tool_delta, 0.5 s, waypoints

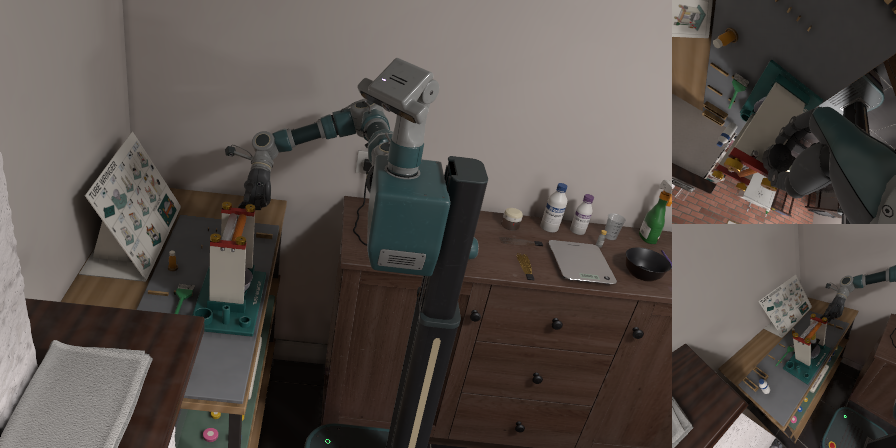R -153 971 1632, -8 -3 -100, -1 100 -3, 32, tips 15 23 124, 24 70 125, 6 70 125, -10 43 56, -22 42 51. Base. Camera 1194, 5 52 85, 99 -10 0

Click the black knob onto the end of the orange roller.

R499501514500500500485t502527492i498485496m500487496r500500500l501500500 B500500500
